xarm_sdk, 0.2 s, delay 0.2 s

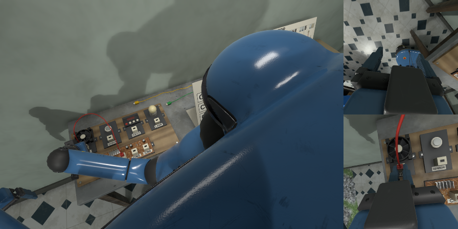R 572 4 80, 52 -24 -82, -42 -91 0, 15. L 530 287 91, 0 0 -100, 0 -100 0, 94. Base. Head -49 58. Camera 76 -52 798, 35 -40 -84, -75 -66 0
right.set_servo_cartesian([572.2, 3.6, 79.9, -179.8, -35.0, -25.1])
right.set_gripper_position(135)
left.set_servo_cartesian([530.5, 287.3, 90.5, 180.0, 0.0, 0.0])
left.set_gripper_position(850)
base.move(0.0, 0.0, 0.0)
head.move(-48.9, 57.5)

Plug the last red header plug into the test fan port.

right.set_servo_cartesian([571.8, 3.0, 69.9, -179.5, -35.7, -25.3])
right.set_gripper_position(0)
left.set_servo_cartesian([530.5, 287.2, 90.6, 180.0, 0.0, 0.0])
base.move(-0.1, 0.0, 0.0)
